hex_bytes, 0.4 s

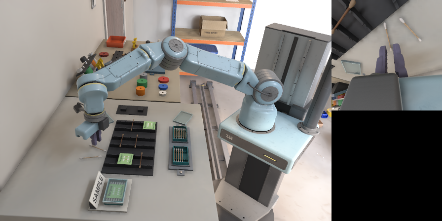R -204 597 727, 0 100 1, -43 0 -90, 12. Camera 639, 3 54 84, 100 -5 0

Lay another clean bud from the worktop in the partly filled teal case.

7FD8049487F57F6800D54
